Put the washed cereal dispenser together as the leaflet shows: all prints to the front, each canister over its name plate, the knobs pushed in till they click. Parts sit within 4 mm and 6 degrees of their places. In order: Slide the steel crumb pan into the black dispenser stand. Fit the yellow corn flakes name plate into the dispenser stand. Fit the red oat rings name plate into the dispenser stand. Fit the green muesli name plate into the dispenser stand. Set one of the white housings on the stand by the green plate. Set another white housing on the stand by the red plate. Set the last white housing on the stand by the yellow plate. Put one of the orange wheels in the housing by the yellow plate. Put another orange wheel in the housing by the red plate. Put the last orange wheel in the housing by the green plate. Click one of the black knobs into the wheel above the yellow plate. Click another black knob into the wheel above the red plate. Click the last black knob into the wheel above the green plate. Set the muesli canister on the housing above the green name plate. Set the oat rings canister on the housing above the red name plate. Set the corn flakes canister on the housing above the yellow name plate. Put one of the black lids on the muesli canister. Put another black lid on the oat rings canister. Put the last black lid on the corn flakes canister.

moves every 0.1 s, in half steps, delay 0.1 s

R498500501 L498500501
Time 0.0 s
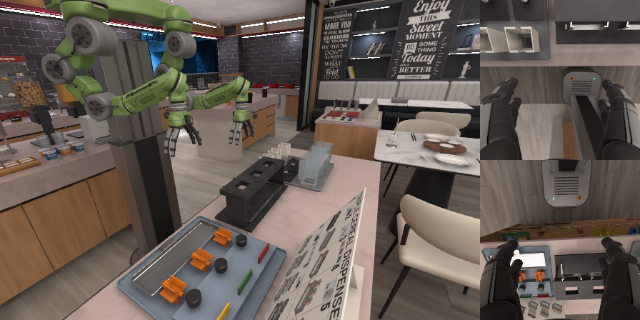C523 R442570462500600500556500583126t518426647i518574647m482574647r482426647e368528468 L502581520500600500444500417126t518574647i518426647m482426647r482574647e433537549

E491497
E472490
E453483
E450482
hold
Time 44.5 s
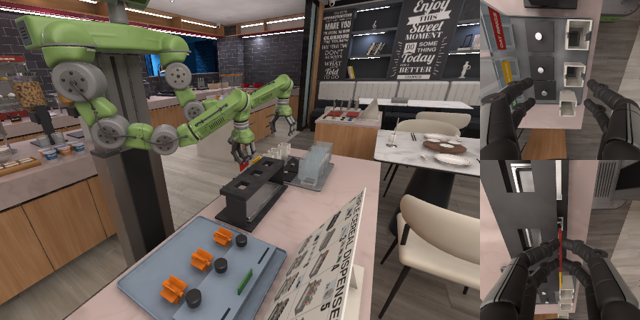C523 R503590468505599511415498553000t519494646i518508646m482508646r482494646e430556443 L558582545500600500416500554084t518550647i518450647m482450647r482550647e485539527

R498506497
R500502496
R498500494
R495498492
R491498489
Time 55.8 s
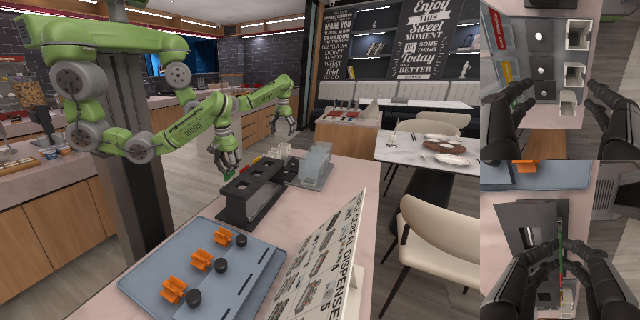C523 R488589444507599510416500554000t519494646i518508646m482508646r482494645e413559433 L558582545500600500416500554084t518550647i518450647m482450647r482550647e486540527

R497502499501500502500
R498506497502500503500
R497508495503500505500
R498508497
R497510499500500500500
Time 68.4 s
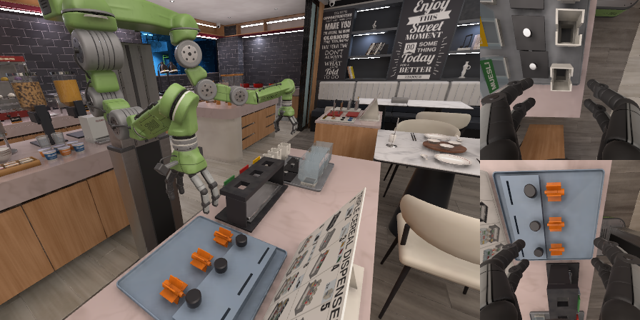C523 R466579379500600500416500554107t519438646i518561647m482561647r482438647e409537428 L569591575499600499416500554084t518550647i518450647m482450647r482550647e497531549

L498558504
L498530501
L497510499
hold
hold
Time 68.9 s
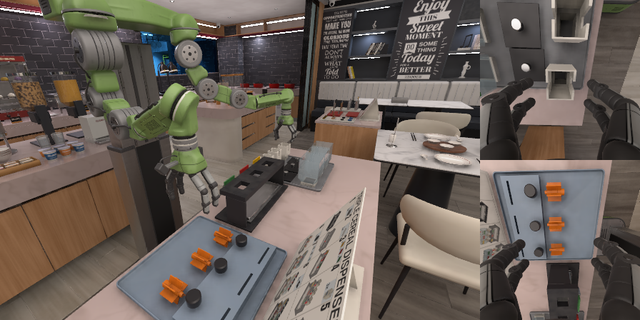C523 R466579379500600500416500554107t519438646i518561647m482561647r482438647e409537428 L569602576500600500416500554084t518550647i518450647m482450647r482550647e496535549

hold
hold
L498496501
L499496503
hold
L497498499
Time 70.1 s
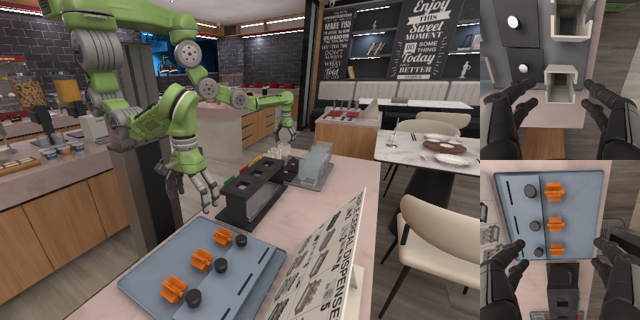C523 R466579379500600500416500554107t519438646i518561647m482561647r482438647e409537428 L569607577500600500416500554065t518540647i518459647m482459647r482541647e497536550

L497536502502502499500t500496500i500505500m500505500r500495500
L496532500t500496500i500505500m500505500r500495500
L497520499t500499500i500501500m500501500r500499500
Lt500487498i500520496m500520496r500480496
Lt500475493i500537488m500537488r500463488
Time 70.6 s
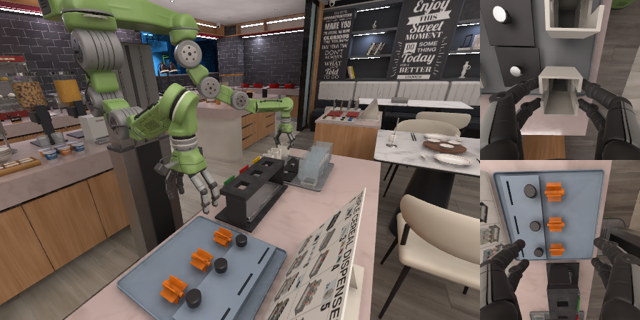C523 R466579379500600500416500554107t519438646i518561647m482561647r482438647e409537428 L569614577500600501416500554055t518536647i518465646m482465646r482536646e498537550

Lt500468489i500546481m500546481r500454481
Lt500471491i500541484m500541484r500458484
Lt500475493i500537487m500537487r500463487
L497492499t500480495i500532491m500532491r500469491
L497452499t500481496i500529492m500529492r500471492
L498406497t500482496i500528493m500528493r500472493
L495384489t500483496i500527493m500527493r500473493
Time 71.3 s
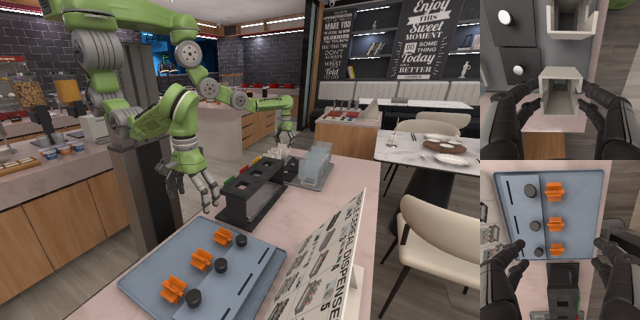C523 R466579379500600500416500554107t519438646i518561647m482561647r482438647e409537428 L569608577500600501416500554054t518535646i518465646m482465646r482535646e497537549

L489386476e495480489
L484398453r500474493
L479416430
L472440411
L470462401r500473493
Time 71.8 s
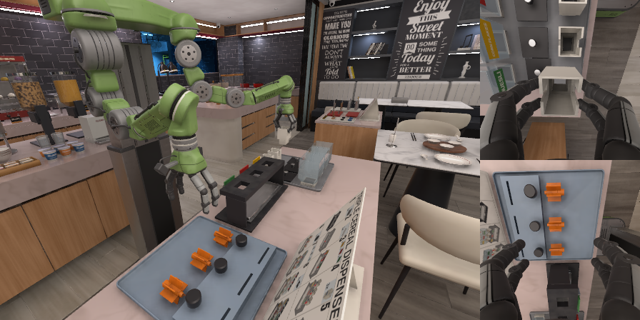C523 R466579379500600500416500554107t519438646i518561647m482561647r482438647e409536428 L565581562501600501416500554054t518535646i518465646m482465646r482535646e491533542

L468478393
L468484390
L467488388
L464490388
L463490389
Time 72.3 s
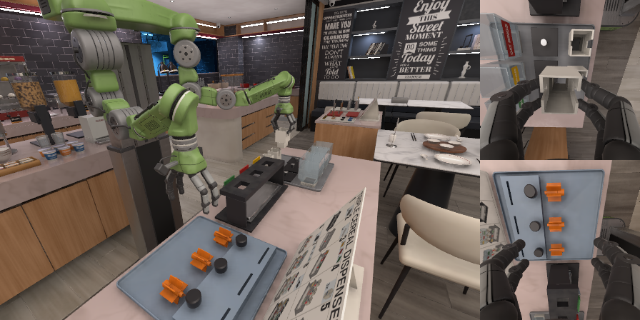C523 R466579379500600500416500554107t519438646i518561647m482561647r482438647e409536428 L558578536501600501416500554054t518535646i518465646m482465646r482535646e483533532

L464488390e475500464
L460488393
L456490393
L453490395
L451490396
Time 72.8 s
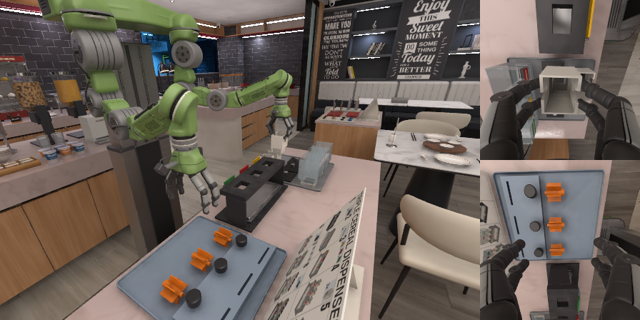C523 R466579379500600500416500554107t519438646i518561647m482561647r482438647e409537428 L547576508501600501416500554054t518535646i518465646m482465646r482535646e474532523

L446490397
L443490399
L440488401e478492476
L436488403e482496476
L435490404e482500476
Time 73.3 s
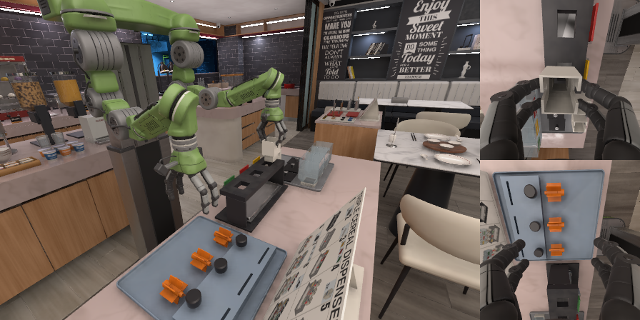C523 R466579379500600500416500554107t519438646i518561647m482561647r482438647e409537428 L533573481501600501416500554054t518535646i518465646m482465646r482535646e467530516

L434490407e486498474
L431490409e487492473
L429488410e490490469
L429488410e492488465
L430492412
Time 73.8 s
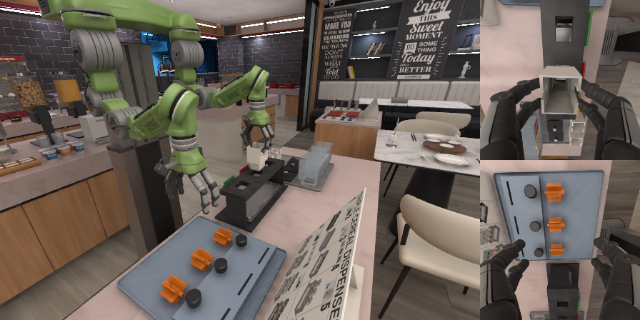C523 R466579379500600500416500553107t519438646i518561647m482561647r482438647e409536428 L515571456501600501416500554054t518535646i518465646m482465646r482535646e463529509

L432496411
L436504417
L455526443
L476544473
L491532494
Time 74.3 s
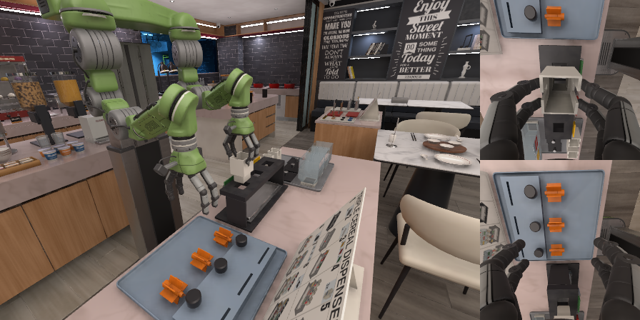C523 R466579379500600500416500554107t519438646i518561647m482561647r482438647e409536428 L500576435500600502416500554054t518535646i518465646m482465646r482535646e460528499

L498510501
hold
hold
hold
hold
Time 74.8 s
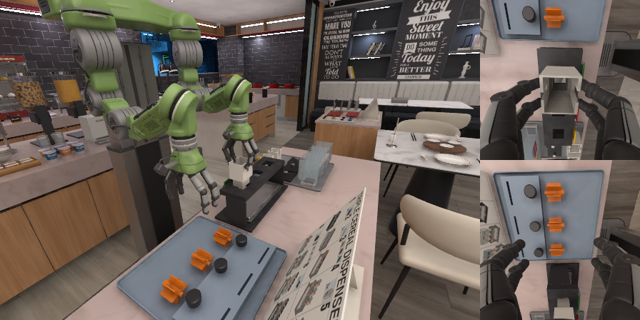C523 R466579379500600500416500554107t519438646i518561647m482561647r482438647e409536428 L499578435500600501416500554054t518535646i518465646m482465646r482535646e460529499

L499498503
L500498504
hold
hold
hold
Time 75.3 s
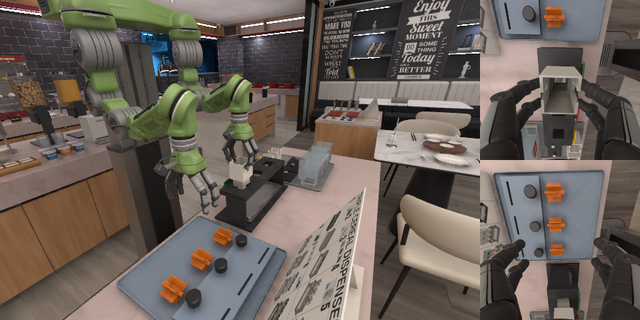C523 R466579379500600500416500554107t519438646i518561647m482561647r482438647e409536428 L500578435500600501416500554054t518535646i518465646m482465646r482535646e460529500

L499498503
L500498504
L502500503499498498500
L501504502
L499510503
L498510504
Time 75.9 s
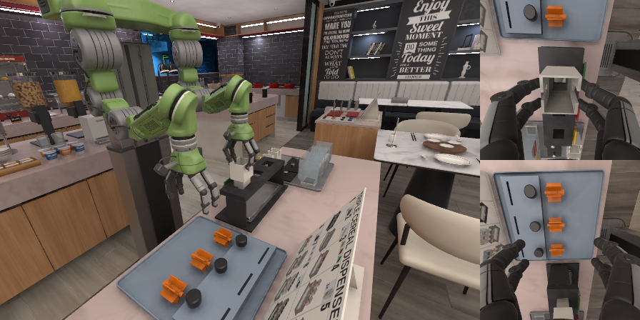C523 R466579379500600500416500554107t519438646i518561647m482561647r482438647e409536428 L500579435501600500416501554054t518535646i518465646m482465646r482535646e460530500

L498510504
L499510503
L499510503
L499510503
L499510503
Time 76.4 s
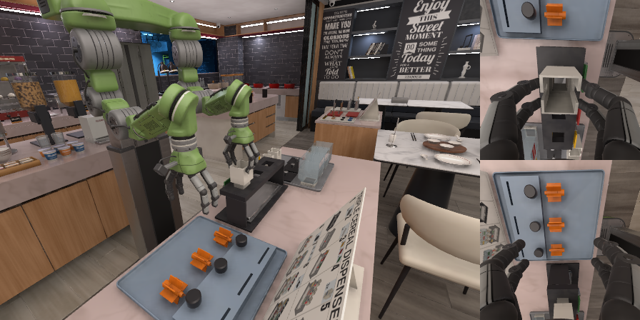C523 R466579379500600500416500554107t519438646i518561647m482561647r482438647e409536428 L500582436501600500416501554054t518535646i518465646m482465646r482535646e460531500

L498510501
L498510501
L499510503
L499508503
L499508503
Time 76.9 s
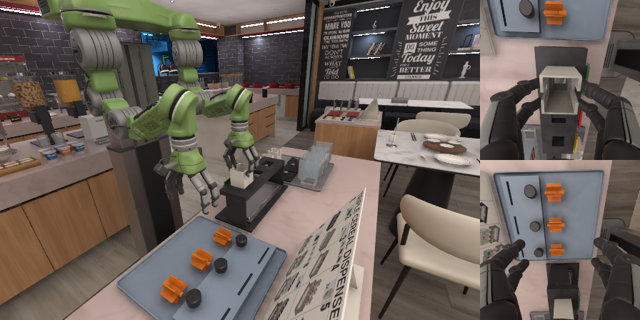C523 R466579379500600500416500554107t519438646i518561647m482561647r482438647e409536428 L500585435501600500416501554054t518535646i518465646m482465646r482535646e459533501

L499510503
L498510501
L498506501
hold
hold
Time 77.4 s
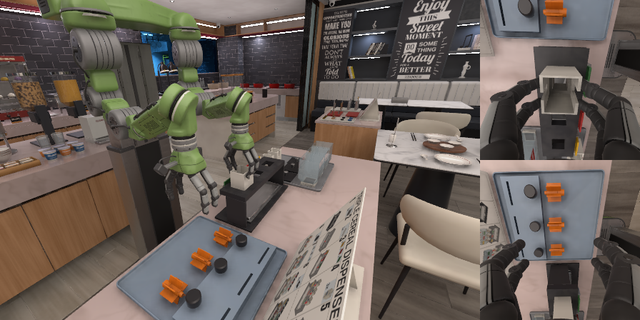C523 R466579379500600500416500554107t519438646i518561647m482561647r482438647e409536428 L500587435501600500416501554054t518535646i518465646m482465646r482535646e459534500

L498498501
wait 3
L499500503t500485497i500524494m500524494r500476494
Lt500493499i500511498m500511498r500489498
L498502504t500501500i500500501m500500501r500500501
Lt500501500i500499500m500499500r500501500
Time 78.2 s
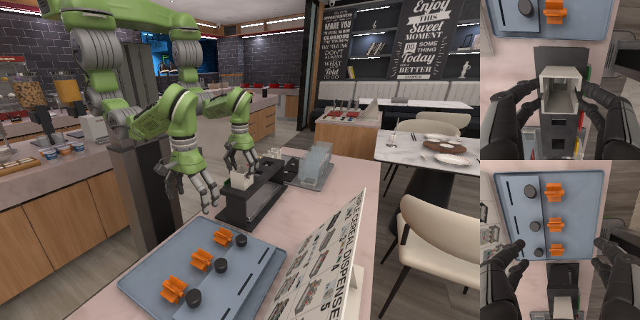C523 R466579379500600500416500554107t519438646i518561647m482561647r482438647e409536428 L500587435501600500416501554055t518536646i518465646m482465646r482536646e460533500

Lt500502500i500499500m500499500r500501500
Lt500502500i500499500m500499500r500502500
Lt500504500i500497500m500497500r500504500
L499500503t500509500i500490500m500490500r500510500
Lt500511500i500488500m500488500r500512500
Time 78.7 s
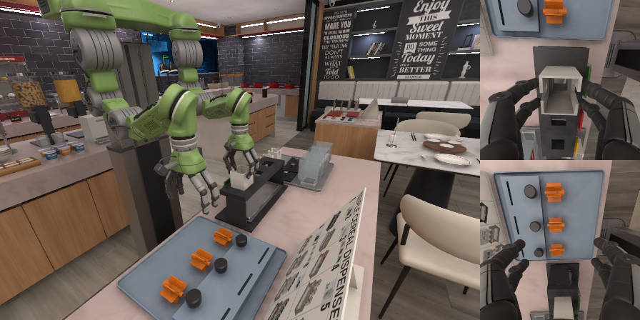C523 R466579379500600500416500554107t519438646i518561647m482561647r482438647e409536428 L500587436501600500416501554066t518542646i518460647m482459647r482541647e459534501

Lr500509500
hold
hold
hold
L499482503
L498458504
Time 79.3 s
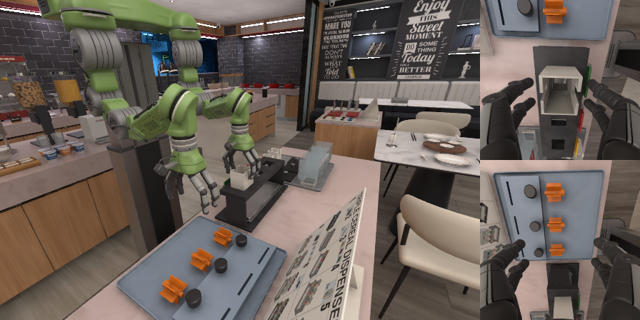C523 R466579379500600500416500554107t519438646i518561647m482561647r482438647e409536428 L500587436501600500416501554083t518550646i518451647m482450647r482550647e459534501

L508456528
L523468559
L535488585
L540506598
L543516601501500502500
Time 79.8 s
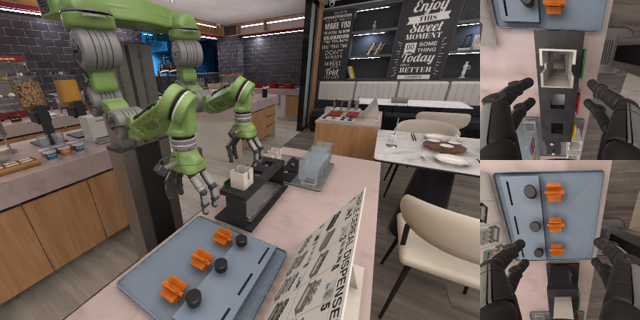C523 R465579379500600500416500554107t519438646i518561647m482561647r482438647e409536428 L506579449501600500416501554083t518550646i518450647m482450647r482550647e458532510

Re502498499 L543518601e492522543
Re502496499 L541518599e490524537
L541518602
L541516599
L541518602
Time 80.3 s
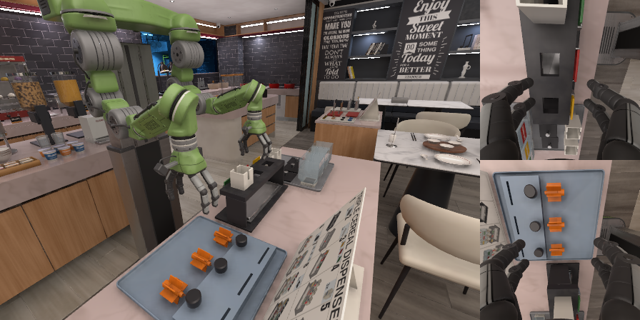C523 R466579379500600500416500554107t519438646i518561647m482561647r482438647e409536428 L517584475500600499416500554083t518550646i518450647m482450647r482550647e455537520

L541518602
L543516601
L541516599
L541516599
L543518601
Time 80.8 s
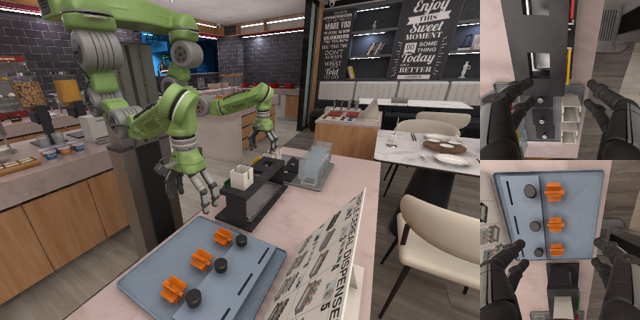C523 R466579379500600500416500554107t519438646i518561647m482561647r482438647e409536428 L528589502500600499416500554083t518550646i518450647m482450647r482550647e456540525

L543516601
L541516599
L541516599
L541516599
L543516601
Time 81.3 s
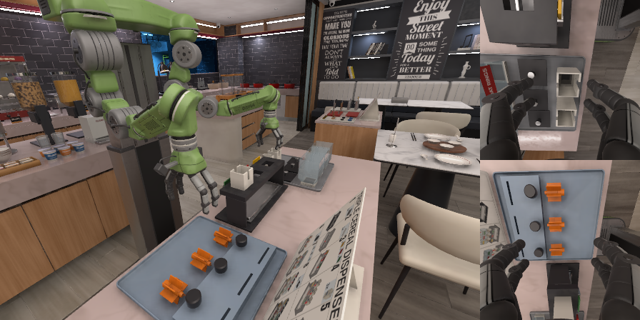C523 R466579379500600500416500554107t519438646i518561647m482561647r482438647e409536428 L539593526500600499416500554083t518550646i518450647m482450647r482550647e462542528

L543516601
L540516598
L532526577
L520538547
L509530522
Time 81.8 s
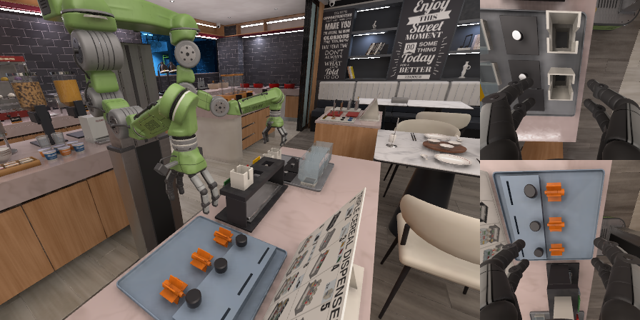C523 R466579379500600500416500554107t519438646i518561647m482561647r482438647e409536428 L550600552499600499416500554083t518550646i518450647m482450647r482550647e475543536

L502512506
hold
hold
hold
hold
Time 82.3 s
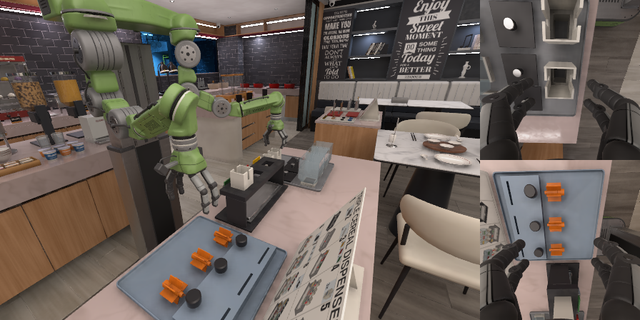C523 R466579379500600500416500554107t519438646i518561647m482561647r482438647e409536428 L550603554500600500416500554083t518550646i518450647m482450647r482550647e475544536

hold
L498498497
L498498497
hold
hold
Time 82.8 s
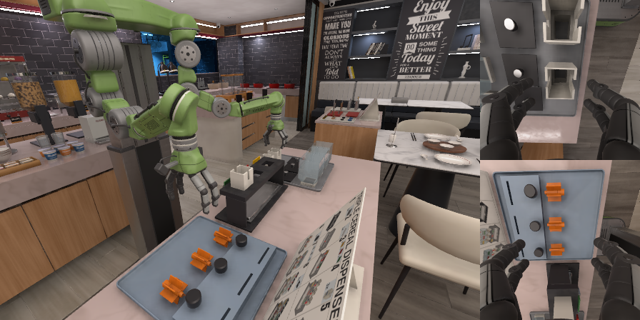C523 R466579379500600500416500554107t519438646i518561647m482561647r482438647e409536428 L551603554500600500416500554083t518550646i518450647m482450647r482550647e475544536

L497520499t500494500i500503500m500503500r500496500
L496542500t500489500i500509500m500509500r500491500
L494550499500502500500t500487500i500512500m500511500r500488500
L494546499t500492500i500512500m500512500r500488500
L496530498500500500500i500505500m500510500r500495500
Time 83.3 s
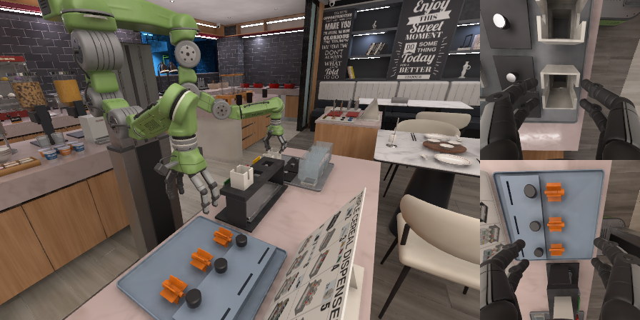C523 R466579379500600500416500554107t519438646i518561647m482561647r482438647e409536428 L550613553500600500416500554060t518537646i518461647m482460647r482539647e475547536

Lt500496500i500505500m500505500r500495500
L497498499500500500500t500495500i500508499m500508499r500492499
Lt500481496i500528493m500527493r500472493
Lt500470490i500543483m500543483r500457483
Lt500470490r500457483
Lt500475492i500537487m500537487r500463487
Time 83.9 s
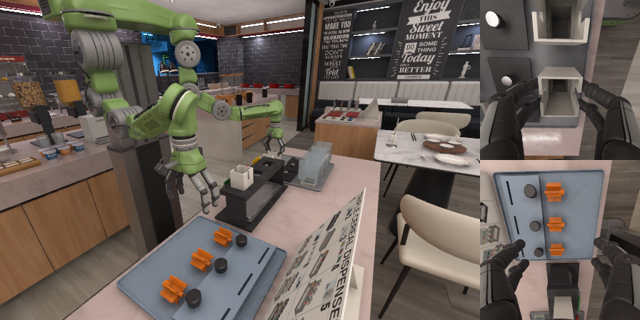C523 R466579379500600500416500554107t519438646i518561647m482561647r482438647e409536428 L550614553499600500416499554054t518535646i518465646m482465646r482535646e475547536

Lt500478494i500532490m500532490r500468490
Lt500481495i500529492m500529492r500471492
Lt500483496i500527493m500526493r500473493
Li500525493m500525493r500475493
Lt500484496i500525494m500524494r500475494
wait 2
L497452499
L496406498t500483496m500525493r500474493
L496386493
L489392483
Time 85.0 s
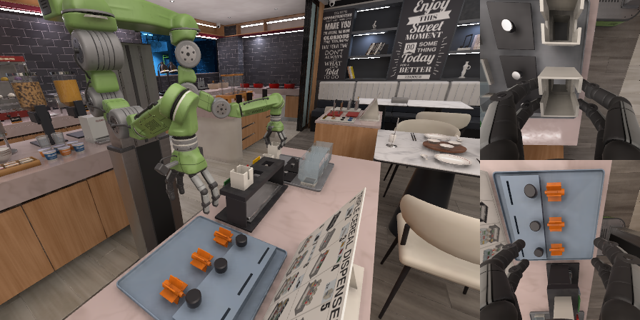C523 R466579379500600500416500554107t519438646i518561647m482561647r482438647e409536428 L550602553500600500416500554054t518535646i518465646m482465646r482535646e474544536

L485400465
L476412444
L471430424
L466448413
L461466404
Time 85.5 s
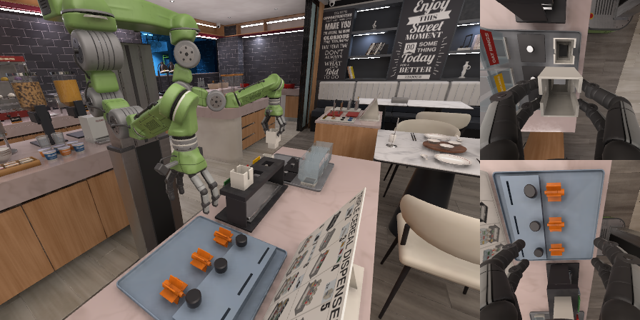C523 R466579379500600500416500554107t519438646i518561647m482561647r482438647e409536428 L545580539500600501416500554054t518535646i518465646m482465646r482535646e470535532

L460476400
L459480398
L460480400
L460482400
L459482398
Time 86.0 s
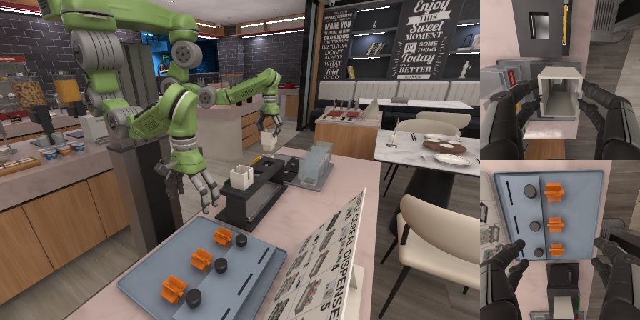C523 R466579379500600500416500554107t519438646i518561647m482561647r482438647e409536428 L534573510500600501416500554054t518535646i518465646m482465646r482535646e461529525

L460482400
L460480400
L460480400
L460482400
L460482400
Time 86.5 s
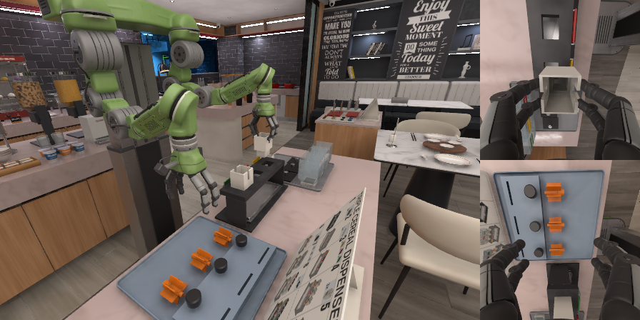C523 R466579379500600500416500554107t519438646i518561647m482561647r482438647e409536428 L524569483500600501416499554054t518535646i518465646m482465646r482535646e460528519

L461484401
L463506408
L468532419
L480550449
L489552479
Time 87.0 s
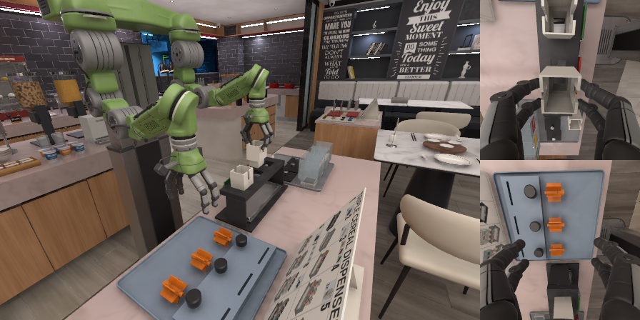C523 R466579379500600500416500554107t519438646i518561647m482561647r482438647e409536428 L516572461499600501416499554054t518535646i518465646m482465646r482535646e461528512

L495534496
hold
L499500503
hold
hold
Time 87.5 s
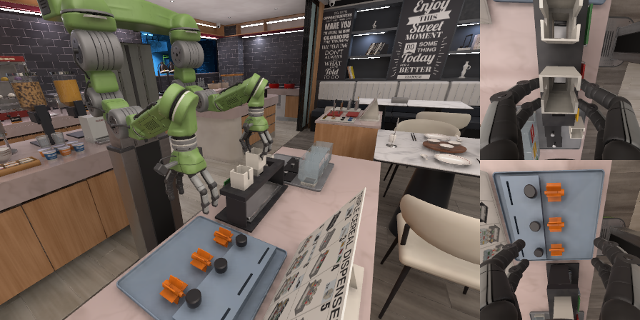C523 R466579379500600500416500554107t519438646i518561647m482561647r482438647e409536428 L515578460499600500416499554054t518535646i518465646m482465646r482535646e461532511

L499496503498500501500
L501496502
L499502503497500499500
L499508503
L498510504
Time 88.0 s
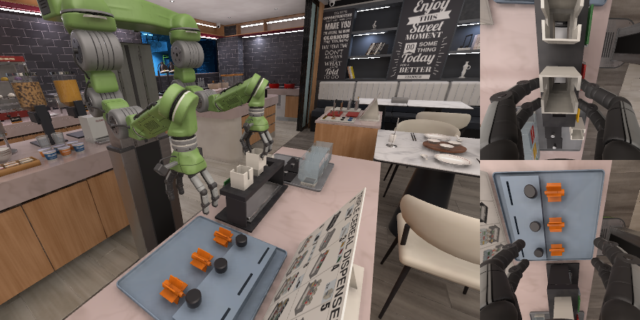C523 R466579379500600500416500554107t519438646i518561647m482561647r482438647e409536428 L516578460499600499416500554054t518535646i518465646m482465646r482535646e461532512

L498508501
L498508501
L498510501
L498510501
L498510501
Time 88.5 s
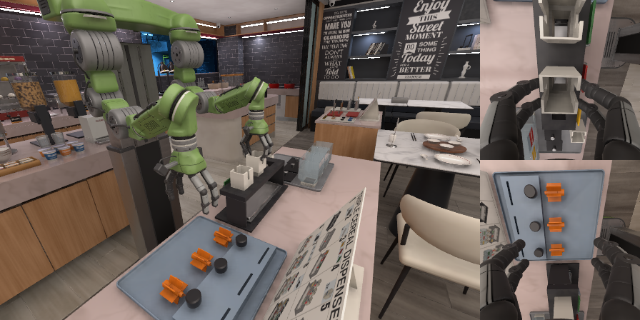C523 R466579379500600500416500554107t519438646i518561647m482561647r482438647e409536428 L516581460499600499416500554054t518535646i518465646m482465646r482535646e460534512

L499510503
L499510503
L498510501
L498510501
L498510501
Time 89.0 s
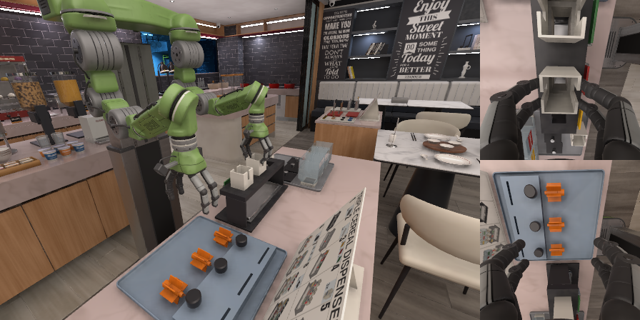C523 R466579379500600500416500554107t519438646i518561647m482561647r482438647e409536428 L516585460499600499416500554054t518535646i518465646m482465646r482535646e460536512

L498510501
L498508501
L498506501
hold
hold
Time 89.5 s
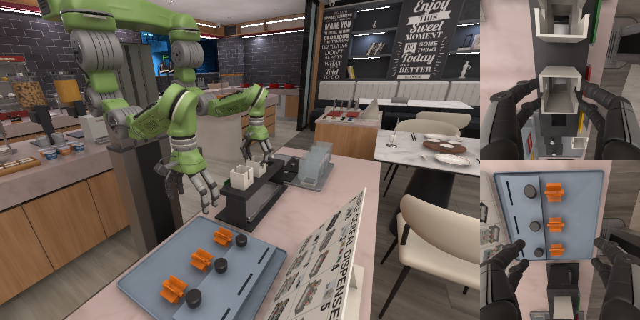C523 R465579379500600500416500554107t519438646i518561647m482561647r482438647e409536428 L516586460500600499416500554054t518535646i518465646m482465646r482535646e460536512

hold
L498498501
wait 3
Lt500484496i500524494m500524494r500476494
L499502503t500492499i500512498m500512498r500488498
Lt500501500i500500501m500500501r500500501
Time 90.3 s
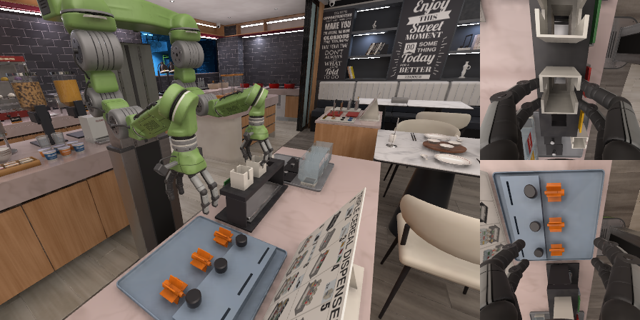C523 R466579379500600500416500554107t519438646i518561647m482561647r482438647e409536428 L516586460499600499416500554054t518535646i518465646m482465646r482535646e460536512

L498504504i500499500m500499500r500501500
Lt500501500i500499500m500499500r500501500
Lt500502500i500498500m500498500r500502500
Lt500503500i500497500m500497500r500503500
Lt500509500i500491500m500491500r500509500
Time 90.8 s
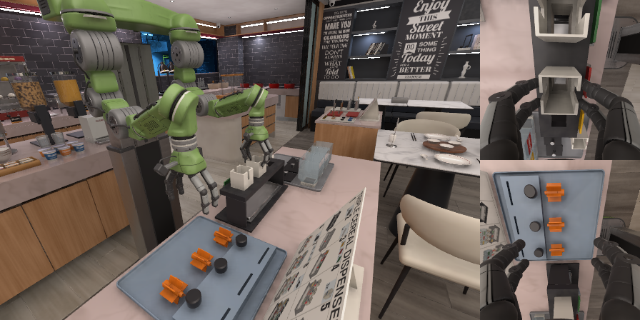C523 R466579379500600500416500554107t519438646i518561647m482561647r482438647e409536428 L516587460499600499416500554061t518538646i518461647m482461647r482538647e460537512

Lt500512500i500488500m500488500r500512500
L498498501i500491500m500491500
hold
hold
Lm500499500
L498484501
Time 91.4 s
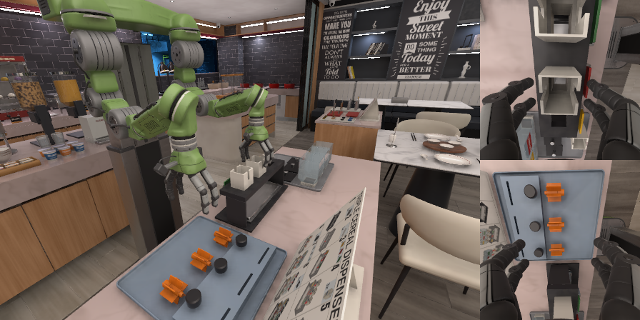C523 R466579379500600500416500554107t519438646i518561647m482561647r482438647e409536428 L516587460499600499416500554083t518550646i518451647m482451647r482550647e460537512

L499460503
L503446519
L510448546
Re502498499 L519470571e498502523
L524502591
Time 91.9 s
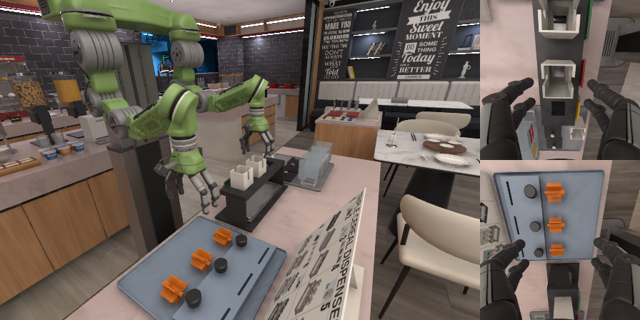C523 R466579379500600500416500554107t519438646i518561647m482561647r482438647e409536428 L517577464500600498416501554084t518550646i518451647m482450647r482550647e460532514

L525526600503500501500
L528530601
L528530601
L527530599
L525530600
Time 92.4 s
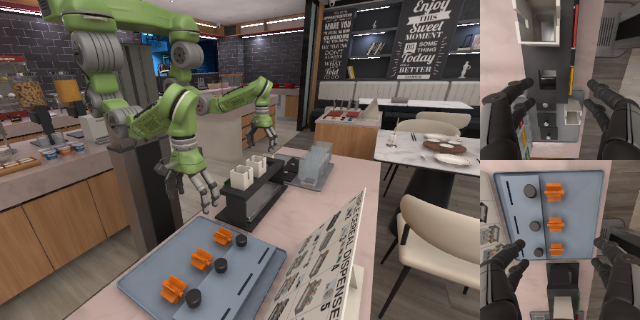C523 R466579379500600500416500554107t519438646i518561647m482561647r482438647e409536428 L524582489499600499416500554084t518550646i518451647m482450647r482550647e457538522

L525528600
L525528600503498498500
L527528599
L528534596
L524542591
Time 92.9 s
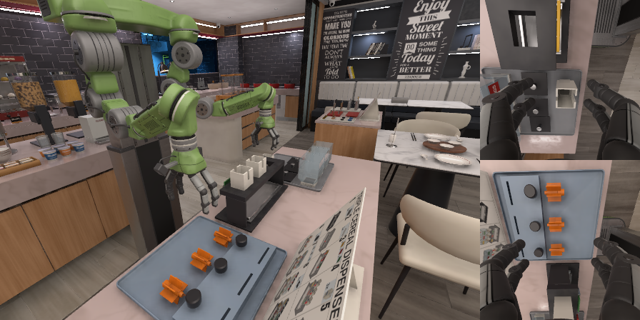C523 R466579379500600500416500554107t519438646i518561647m482561647r482438647e409536428 L532591519499600499416500554084t518550646i518451647m482450647r482550647e458544528

L517550568
L508556535
L503542512
L499518503
hold
